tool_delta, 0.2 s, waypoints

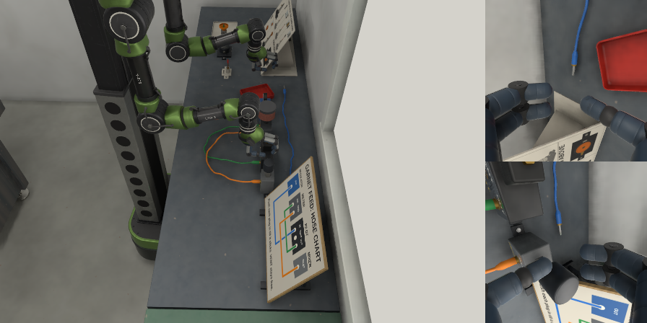R 113 1079 980, 62 78 -9, 78 -62 -1, 28, tips 0 -23 130, 12 22 131, -12 21 131. L 141 1083 1529, 59 80 13, -81 59 6, 28, tips 0 23 129, 12 -22 130, -12 -22 131. Base. Camera 1236, 1 75 66, 100 -1 0

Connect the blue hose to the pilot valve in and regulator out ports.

R503497546507495499501t500500500i500501500m500500500 L503501547487497502501t500500500i500500500m500500500 B500500500
